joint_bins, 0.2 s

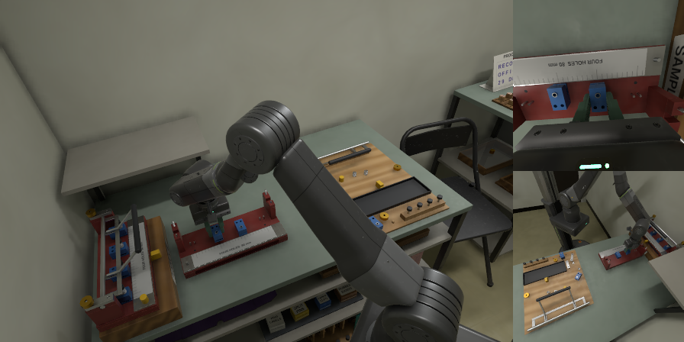R joints 1 54 70 0 56 35, 648 -70 70, 0 1 -100, 59 81 0, 27. Torso joints 485. Base. Camera 107 386 851, 47 -62 -63, -84 -54 -10

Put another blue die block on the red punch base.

128 129 128 128 126 128 1 128 128 128 128
